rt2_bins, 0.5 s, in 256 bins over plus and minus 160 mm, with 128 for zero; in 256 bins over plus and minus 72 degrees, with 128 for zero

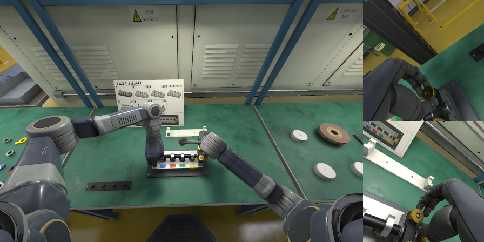R 452 -110 121, 1 1 -100, 99 -12 0, 14, tips 9 31 124, 23 63 126, 6 57 123, -10 43 56, -22 42 51. L 393 120 118, 0 0 -100, 100 6 0, 16, tips 25 -30 124, 22 -65 126, 5 -56 123, -10 -43 56, -22 -42 51. Base. Camera 113 -6 710, 66 -1 -76, -2 -100 0

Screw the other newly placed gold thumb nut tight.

0 128 129 128 128 128 127 167 125 116 129 129 138 129 128 137 128 128 126 131 128 127 129 128 129 128 128 128 127 172 128 144 131 129 118 130 129 118 130 128 129 129 128 128 128 128 128 128
